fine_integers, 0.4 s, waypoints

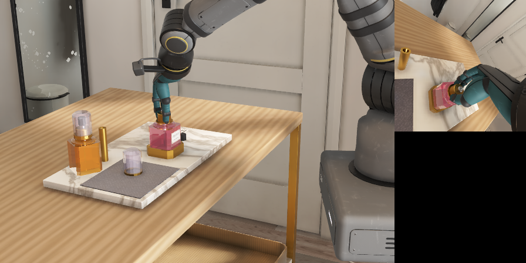R 489 -140 917, 1 1 -100, 34 -94 0, 21, tips 12 22 104, 21 54 105, 5 57 105. Camera 304 1022 1298, 9 -94 -33, -100 -9 -2
48861,-14042,91748,-30910,-5383,-128,2089,1188,2213,10421,2059,5384,10523,520,5740,10523

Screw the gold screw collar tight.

48647,-13856,91148,-29564,10605,-54,492,1484,4037,9824,1884,4548,10223,468,4695,10132
